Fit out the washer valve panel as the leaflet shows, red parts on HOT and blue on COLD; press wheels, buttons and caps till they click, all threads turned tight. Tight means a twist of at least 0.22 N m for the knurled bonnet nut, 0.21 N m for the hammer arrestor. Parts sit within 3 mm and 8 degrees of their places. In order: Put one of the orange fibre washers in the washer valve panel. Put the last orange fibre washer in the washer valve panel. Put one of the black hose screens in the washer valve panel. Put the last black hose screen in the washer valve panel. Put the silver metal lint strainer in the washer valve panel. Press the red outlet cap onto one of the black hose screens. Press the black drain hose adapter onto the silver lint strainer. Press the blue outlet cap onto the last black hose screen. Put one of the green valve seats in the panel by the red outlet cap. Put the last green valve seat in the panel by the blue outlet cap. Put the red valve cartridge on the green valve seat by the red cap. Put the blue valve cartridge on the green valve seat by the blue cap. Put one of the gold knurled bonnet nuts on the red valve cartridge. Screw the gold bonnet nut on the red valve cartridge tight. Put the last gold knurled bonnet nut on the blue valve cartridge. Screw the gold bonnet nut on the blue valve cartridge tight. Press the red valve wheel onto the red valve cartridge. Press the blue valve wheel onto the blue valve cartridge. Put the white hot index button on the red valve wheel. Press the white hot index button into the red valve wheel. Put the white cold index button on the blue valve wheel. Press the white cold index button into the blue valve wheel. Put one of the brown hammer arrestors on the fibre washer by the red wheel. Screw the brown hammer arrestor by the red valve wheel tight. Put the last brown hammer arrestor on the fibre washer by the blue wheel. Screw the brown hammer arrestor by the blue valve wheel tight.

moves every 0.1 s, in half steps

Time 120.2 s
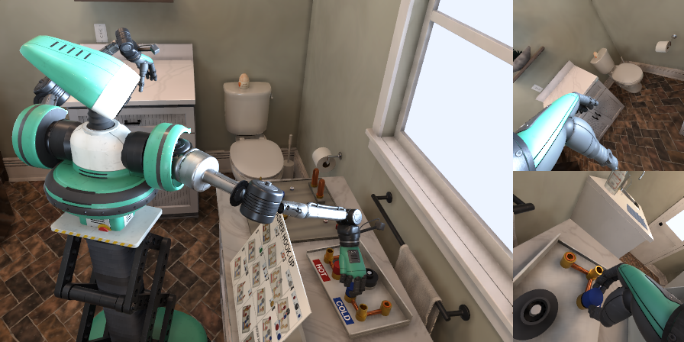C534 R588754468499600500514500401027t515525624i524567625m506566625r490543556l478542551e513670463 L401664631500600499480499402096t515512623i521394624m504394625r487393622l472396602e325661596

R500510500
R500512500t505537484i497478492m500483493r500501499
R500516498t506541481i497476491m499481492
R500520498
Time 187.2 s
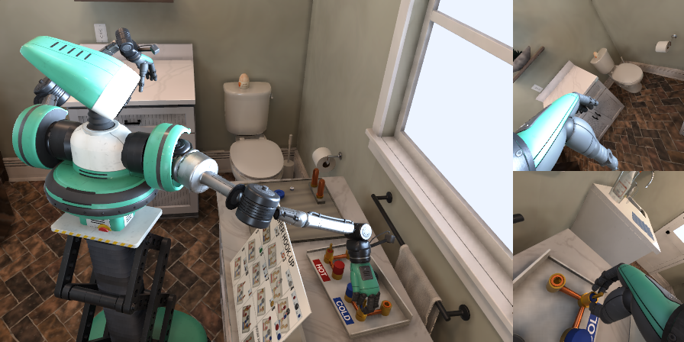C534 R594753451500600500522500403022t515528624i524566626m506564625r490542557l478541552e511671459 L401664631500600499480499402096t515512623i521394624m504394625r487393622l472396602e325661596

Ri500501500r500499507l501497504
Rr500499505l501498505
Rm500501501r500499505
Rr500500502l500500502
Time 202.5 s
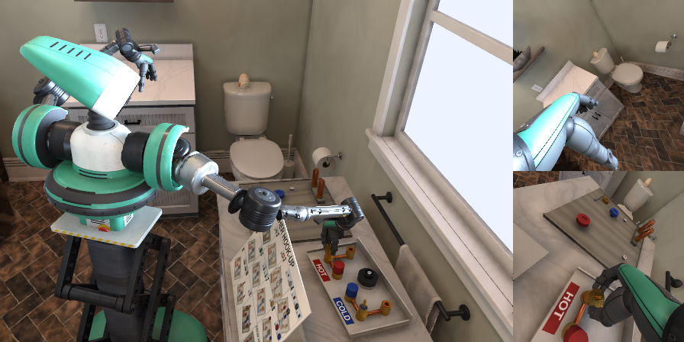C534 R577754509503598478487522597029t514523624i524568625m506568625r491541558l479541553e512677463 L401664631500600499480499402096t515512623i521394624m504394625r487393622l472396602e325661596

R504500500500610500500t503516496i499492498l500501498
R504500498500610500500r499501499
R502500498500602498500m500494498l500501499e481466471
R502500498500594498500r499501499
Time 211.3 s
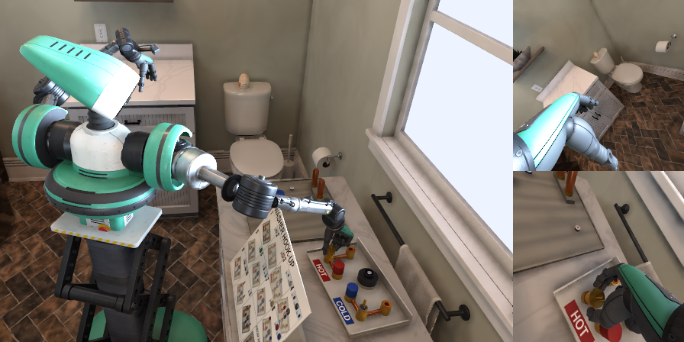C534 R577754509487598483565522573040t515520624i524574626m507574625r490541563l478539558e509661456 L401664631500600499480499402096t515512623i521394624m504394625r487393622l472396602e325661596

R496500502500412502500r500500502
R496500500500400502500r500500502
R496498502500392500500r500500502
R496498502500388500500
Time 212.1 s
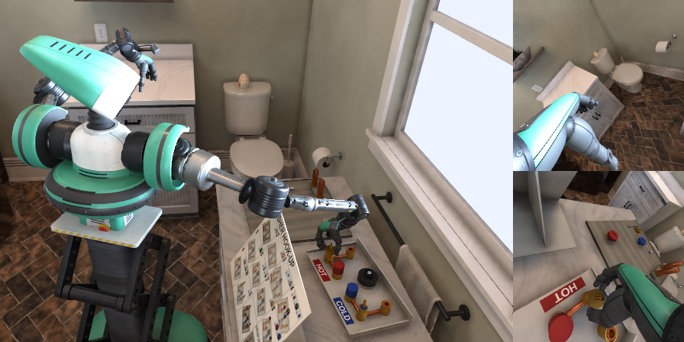C534 R576754509516598487425521563040t515519624i524574626m507574625r490540566l478539559e518673472 L401664631500600499480499402096t515512623i521394624m504394625r487393622l472396602e325661596

R498498498500398500500i499494500m500496501
R498500496498420500500
R498500496498448500500i500494500m500495500
R500500498498476500500i500494500m500494500
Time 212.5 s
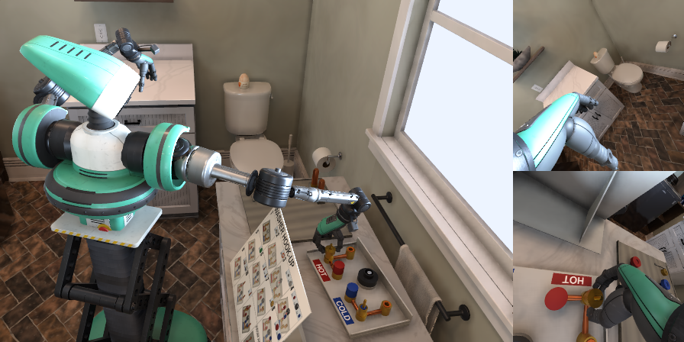C534 R576754509521598496404521518035t515519624i524569626m507569626r490540566l478539559e521671480 L401664631500600499480499402096t515512623i521394624m504394625r487393622l472396602e325661596

Ri500499500m500494500
Rm500495500
Rt500503500i500496499m500498499
R502500498500512500500t500509499i499493499m500496498r500500499l501500499
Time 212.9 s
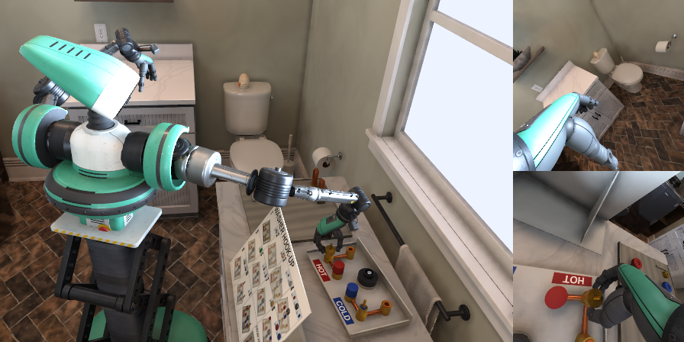C534 R576754509521598496404521517033t515520625i524568626m507567626r490540566l478539559e521671480 L401664631500600499480499402096t515512623i521394624m504394625r487393622l472396602e325661596

R502500500500534500500t501514497i499490498m499494497r500500497l501500497e493510486
R502500500500562500500t501515497m499493497
R504500502500588498500i499491497m499492497r500500497
R504500502500604498500r500500497l501501498
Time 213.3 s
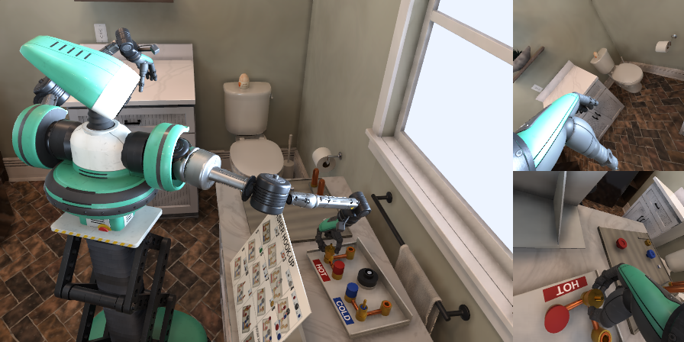C534 R576754509516598486425521563030t514522624i524567626m506566625r490540562l479539556e519673475 L401664631500600499480499402096t515512623i521394624m504394625r487393622l472396602e325661596

R504500500500610498500t503513497l501501498
R504500500500612498500r500500497l500501498
R506500498500612498500
R504500496500612498500m500493498r500501497l500500498
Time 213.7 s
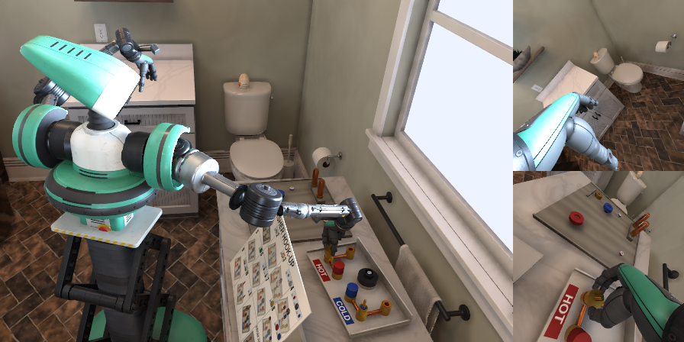C534 R577755509501598478496522597030t514522624i524566625m506566625r490540560l479540554e513673463 L401664631500600499480499402096t515512623i521394624m504394625r487393622l472396602e325661596

R504500496500612498500
R502500496500608498500
R500500494500598498500r500501498l500501499e489454483
R500500494500590498500
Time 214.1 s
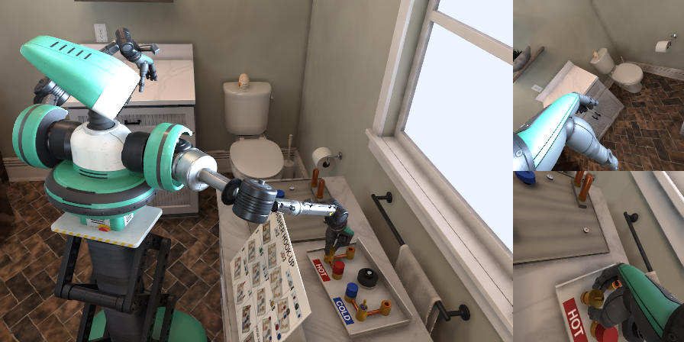C534 R578754509486598484565521573029t514522624i524567625m506566625r490541557l479540552e508665456 L401664631500600499480499402096t515512623i521394624m504394625r487393622l472396602e325661596

R498500494500584500500
R496500496498580500500r499501499l500501499
R496502496498580500500e507474514
R496502496498588500500e506498508
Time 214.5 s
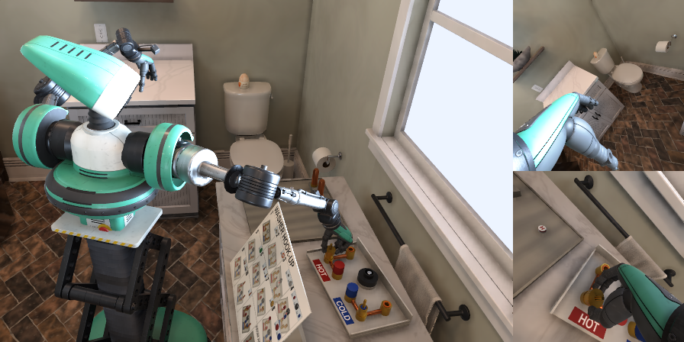C534 R578754508480598495595521522029t515522624i524567625m506567625r490542556l478542551e510656459 L401664631500600499480499402096t515512623i521394624m504394625r487393622l472396602e325661596

R494500496498598500500
R494500496498604500500
R494502496498608500500
R494500498498612500500
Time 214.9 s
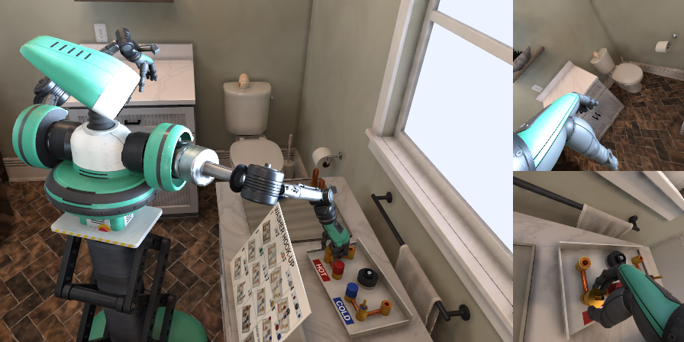C534 R578755508482598510583520448029t515522624i524567625m506566625r490542556l478542551e513657463 L401664631500600499480499402096t515512623i521394624m504394625r487393622l472396602e325661596

R492500500500612500500e526524539
R492502500500612500500e524528539
R494500502498610500500e524524545
R494500502498592500500
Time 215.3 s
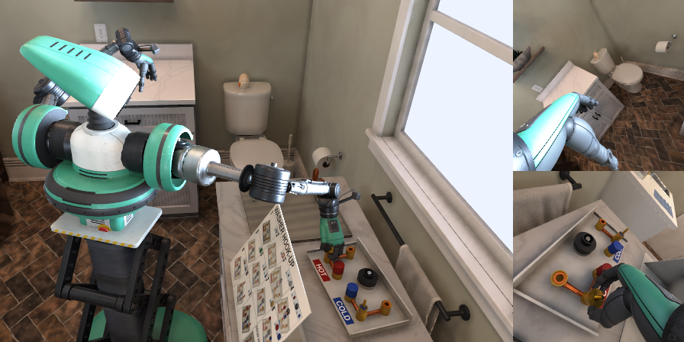C534 R577755508496598520519520404029t515522624i524567625m506566625r490542556l478542551e518662471 L401664631500600499480499402096t515512623i521394624m504394625r487393622l472396602e325661596

R496500504500568500500t502511498i498492498m500494498r500501500
R498500504500522502500t501505499i499497499m500497499
R500500502500472502500t500499500i500501500m500501500r500499500
R502500502502430502500r500499500
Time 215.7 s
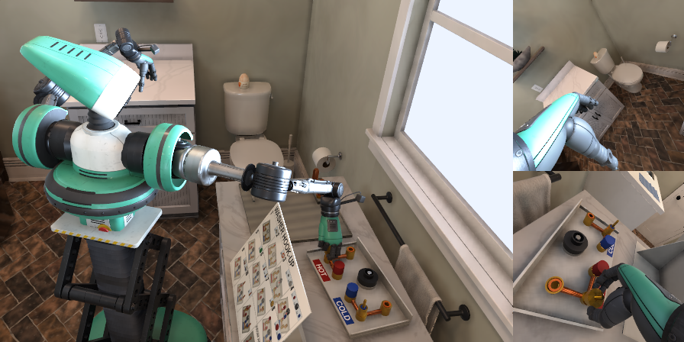C534 R577755508496598520516520403032t516521624i524569625m506567625r490542556l478542551e519662474 L401664631500600499480499402096t515512623i521394624m504394625r487393622l472396602e325661596

R504500504502402500500t499498500i500501500m500502500e480484459
R504500504502392500500t499498500i500502500m500502500
R502500504500390500500t500497500i500503500m500503500
R502500504500390500500t500499500e476486461
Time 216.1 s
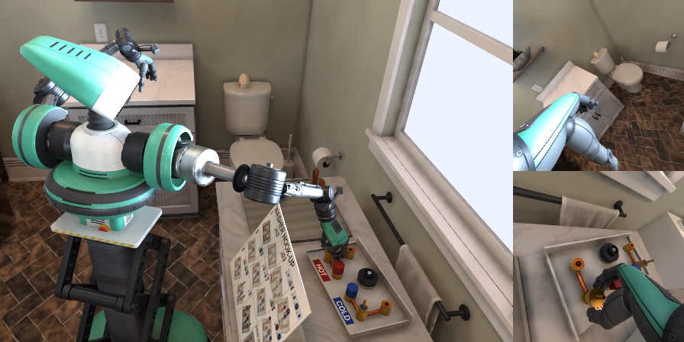C534 R577755508483598511581520445038t515519624i524572626m506571626r490542556l478542551e515658465 L401664631500600499480499402096t515512623i521394624m504394625r487393622l472396602e325661596

R502500504500390502500m500502500
R500498504502394502500t500501500
R498500502502398500500
R500500502502406500500m500499500e492486494
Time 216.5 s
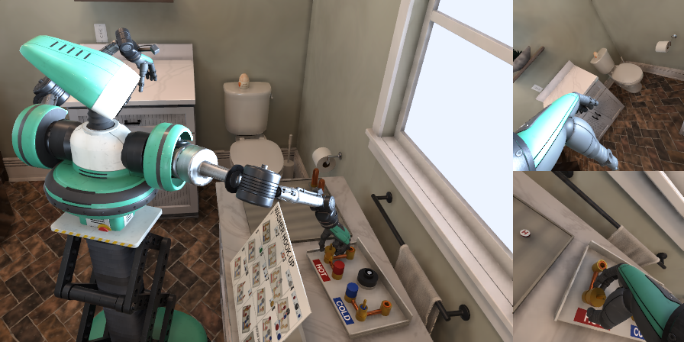C534 R577755509479598495596521519038t515519624i524572626m506573626r490542556l478542551e510656460 L401664631500600499480499402096t515512623i521394624m504394625r487393622l472396602e325661596

R500498502500416500500
R500498502500422500500i500499500
R500498502502422500500
R498500500502420500500i500500499
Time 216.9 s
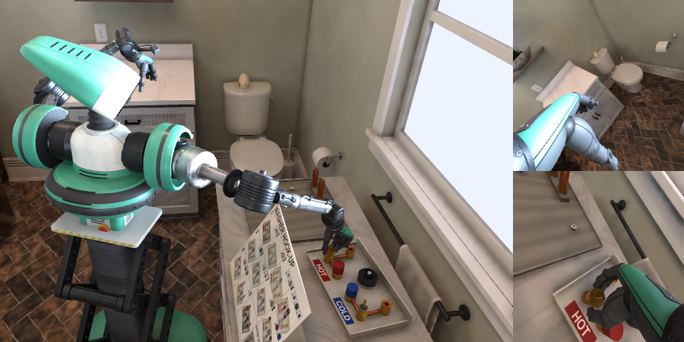C534 R577755509485598484569521569037t515519624i524572626m506571626r490542556l478542551e509659458 L401664631500600499480499402096t515512623i521394624m504394625r487393622l472396602e325661596

R496500502500416500500i500502500m500503500r500498503l500499501
R496500502500404500500r500499506l501498505
R496500502500394502500
R496498502500390500500r500500503l500499503
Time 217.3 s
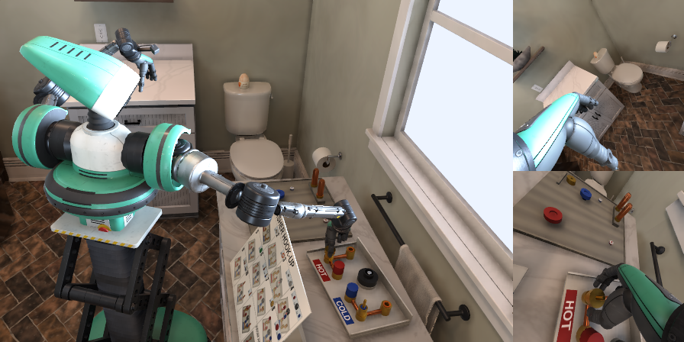C534 R577755509499598478505522598040t515519624i524574625m506574626r490540562l479540555e511670459 L401664631500600499480499402096t515512623i521394624m504394625r487393622l472396602e325661596

R496498500500388500500r500500502l501499503
R496500498500388500500r500500502
R496500498500390500500r500500502
R498498498500390502500r500500502l500500502
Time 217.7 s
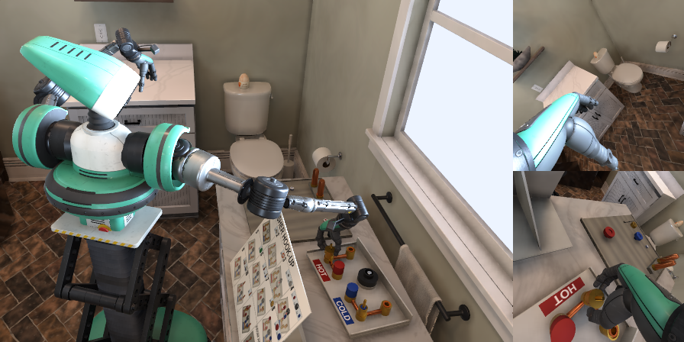C534 R576755509515598485431521569040t515519624i524574625m506574626r490540564l479539558e517673470 L401664631500600499480499402096t515512623i521394624m504394625r487393622l472396602e325661596

R498498496498392502500t500502501i500497500m500496500r500500502l500500502
R498500496498412500500t500504501i500495500m500494500r500500502
R498500496498436500500t500505500i500494500
R500500498498466500500t500501500i500494500m500494500
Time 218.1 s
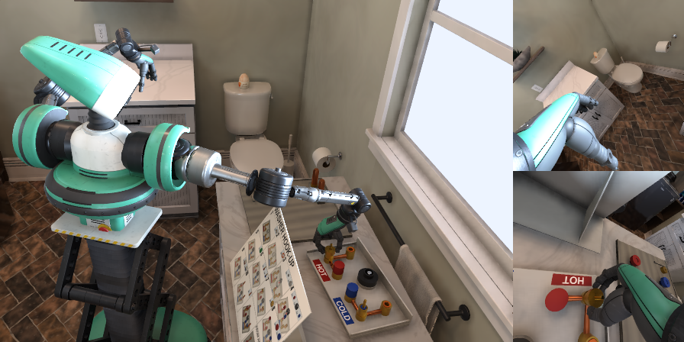C534 R576755509521598496404521519032t515522625i524569626m506569626r490540566l479539559e521671480 L401664631500600499480499402096t515512623i521394624m504394625r487393622l472396602e325661596

R500500500500488500500i500499500m500494500
R500500498500498500500m500497500
R500500498t500508499i499496499m500498499r500500499
R500500500498506500500t501513497i499493498m500496497r500500497l500500498
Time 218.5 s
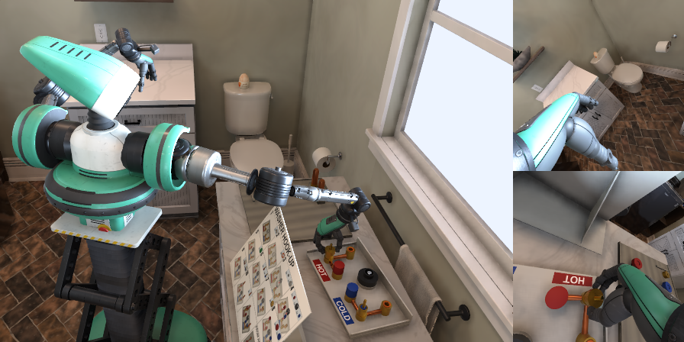C534 R576755509521598496404521517031t515522625i524568626m506567626r490540566l479539559e521671481 L401664631500600499480499402096t515512623i521394624m504394625r487393622l472396602e325661596

R502500500500524500500t501511498i499494499m500497498l501500497
R502500502500548500500t501511498i499494499m500496498r500500497
R502500502500578498500r500500497l501501497e484510461
R502500502500600498500r500500497
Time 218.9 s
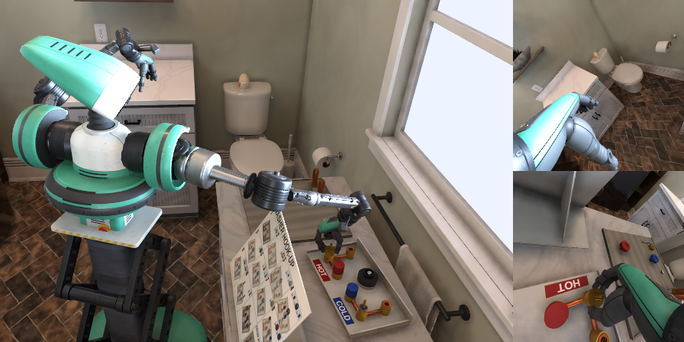C534 R576755509517598487421522557030t514523624i524568626m506567625r490540562l479539556e520672477 L401664631500600499480499402096t515512623i521394624m504394625r487393622l472396602e325661596

R502500502500608498500t503511497m500495498r500500497l500500498
R504500502500610498500t503513497i499493498m500494498r500500497l500500498
R504500500500610498500t504515497l500500498
R502500498500610498500i499492498m500494498r500501497l500501498
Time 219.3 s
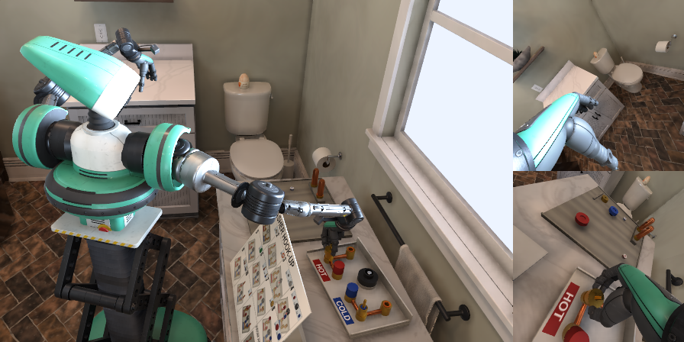C534 R577755509502598478489522597029t514523624i524568625m506567625r490540559l479539553e514672464 L401664631500600499480499402096t515512623i521394624m504394625r487393622l472396602e325661596

R502500498500612498500l500501498
R502500498500610498500e474462463
R500500498500598498500r500501499l500501499
R500500498500588498500
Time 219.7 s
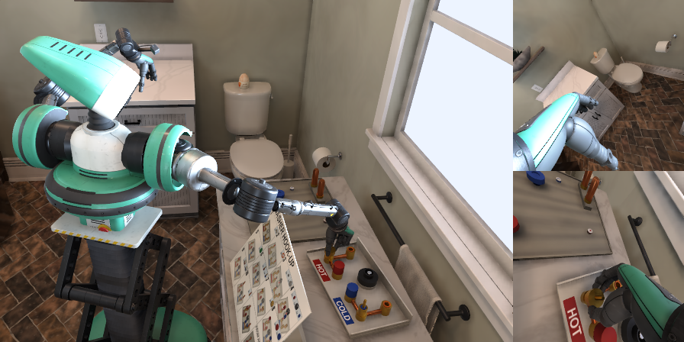C534 R578755509487598483560521577029t514523624i524568625m506567625r490541557l478541551e509664457 L401664631500600499480499402096t515512623i521394624m504394625r487393622l472396602e325661596

R498500496500582500500
R498500498498578500500t504515496r499501499l500501499
R498502498498576500500e511458525
R496502498498580500500e507484514
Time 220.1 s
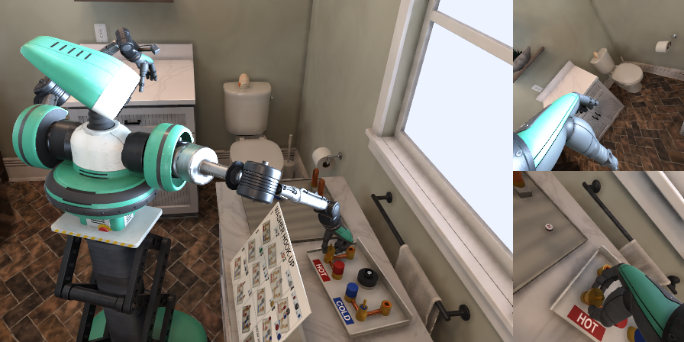C534 R578755508480598493593521530029t515524624i525568626m506567625r490542556l478542551e510654460 L401664631500600499480499402096t515512623i521394624m504394625r487393622l472396602e325661596

R496500498498590500500
R496500498498598500500e513508517
R496502498498604500500
R496502498498610500500
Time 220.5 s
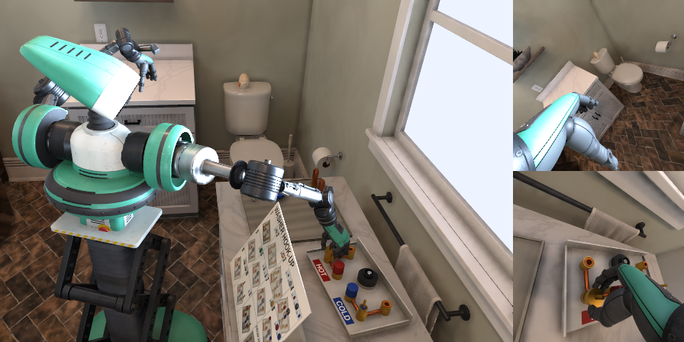C534 R577755508481598509588521458029t515524624i525568626m506567625r490542556l478542551e513654463 L401664631500600499480499402096t515512623i521394624m504394625r487393622l472396602e325661596

R494500500496610500500
R494500500498610500500
R496500500498610500500
R496500502498604502500e520530539
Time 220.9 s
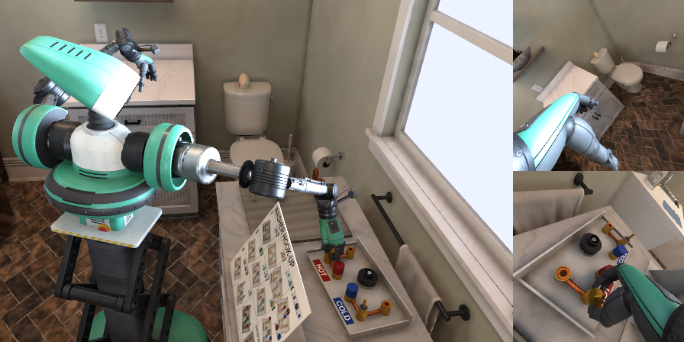C534 R577755508495598519529520406029t515524624i525568626m506567625r490542556l478542551e518658471 L401664631500600499480499402096t515512623i521394624m504394625r487393622l472396602e325661596

R496500502500584502500
R498500502500552502500t502509499i499494499m500496499r500501500
R500500502500504502500t501502500i500499500m500499500r500501500
R502500502500458502500t500499500i500501500m500501500r500499500
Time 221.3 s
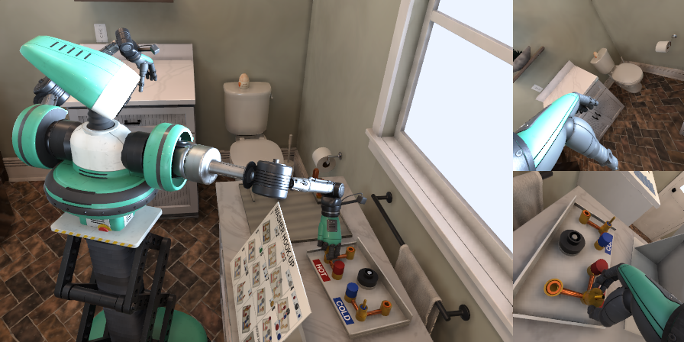C534 R577755508498598520506520402030t516523624i525569626m506567625r490543556l478542550e520662475 L401664631500600499480499402096t515512623i521394624m504394625r487393622l472396602e325661596

R502500502500424500500t500499500i500501500m500502500r500499500
R504502502500404500500t499498500i500502500m500502500
R504500502500398502500t499497500i500502500m500502500e478484459
R502500502500396502500t500496500i500504500m500503500
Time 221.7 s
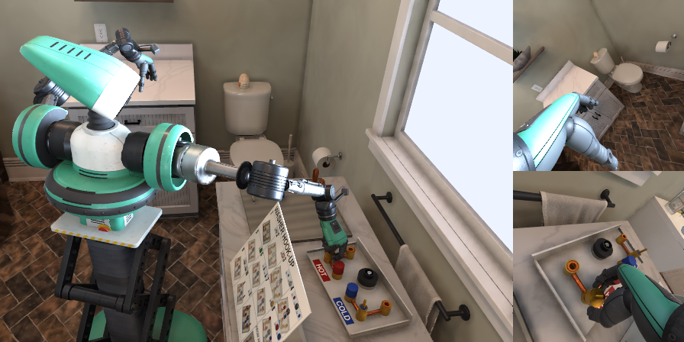C534 R577755508486598515562520424035t515521624i525571626m506570625r490542556l478542550e516658469 L401664631500600499480499402096t515512623i521394624m504394625r487393622l472396602e325661596

R502500502502396500500i500503500
R500500502502398500500t500499500m500502500l500500501
R500498504502398502500t500501500i499501500m500502500r500499504l500500503
R500498504500402502500r500499503l501497504
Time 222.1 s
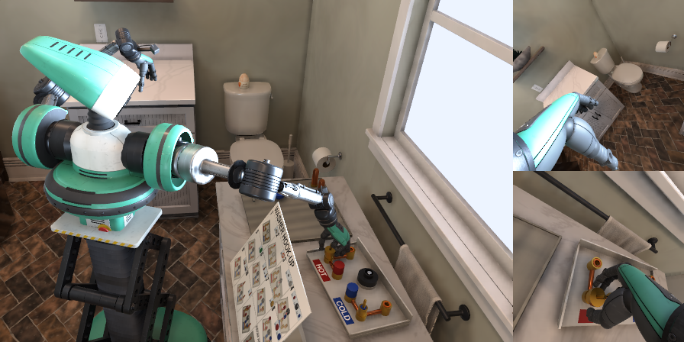C534 R577755509478598499598522499040t515519624i524574626m506573626r490541558l478542552e512654462 L401664631500600499480499402096t515512623i521394624m504394625r487393622l472396602e325661596

R500500502500412500500r500499507l501498505
R500500502502422500500l500499503e494496494
R500498502502430500500t499505500i500493500m500495500r500500506l501499505
R500498500500440500500
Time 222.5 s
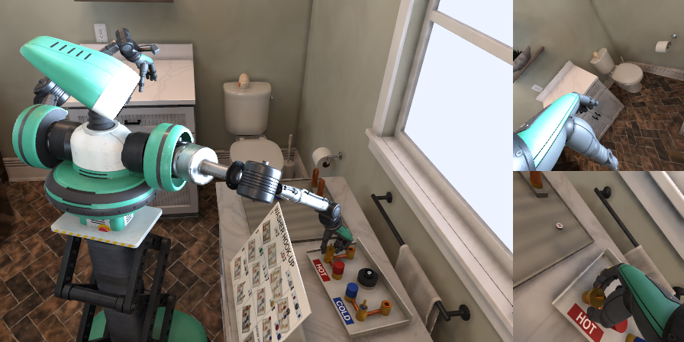C534 R577755509482598488583522552035t515522624i524571626m506572626r490540564l478539558e511654461 L401664631500600499480499402096t515512623i521394624m504394625r487393622l472396602e325661596

R500500500500456500500t500505500i500493500m500495500
R500500500500478500500t500501500i500497500m500499500
Rt500506499i499496499m500498499
Rt500512497i499494498m500495498r500500497l500501498
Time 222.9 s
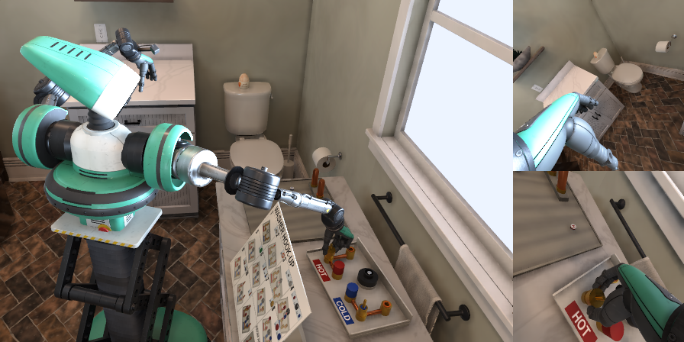C534 R577755509484598485575522563032t516522625i524569626m506570625r490540566l479539559e510657459 L401664631500600499480499402096t515512623i521394624m504394625r487393622l472396602e325661596

Rt500516496i499492497m500493497l501500497
R500500500500504500500t501524493i499488496m500490496r500500497
R500498498500514500500t502535487i498482495m500484494r500500497l501500498
R502498498500528500500t502538485i497481494m500483493r500500497l500500498
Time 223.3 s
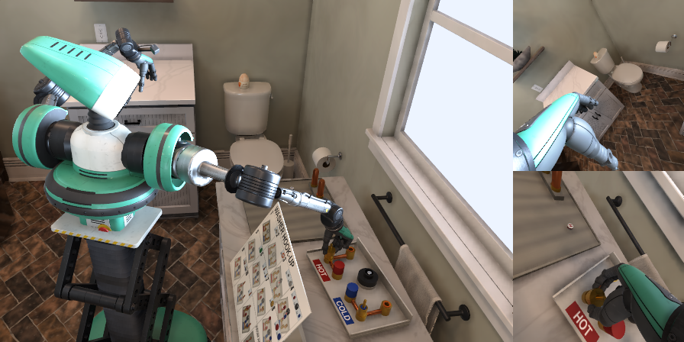C534 R577755509483598487579521557028t516525624i525567625m506569625r490540562l479539556e510656459 L401664631500600499480499402096t515512623i521394624m504394625r487393622l472396602e325661596

R502498498500542498500i497480494m500482493l500500498
R504498496500552498500t503537484r500500497l500500498
R504500494500554500500m499481493l500501498e507482516
R502500494498554500500t505538484r500501497l500501498
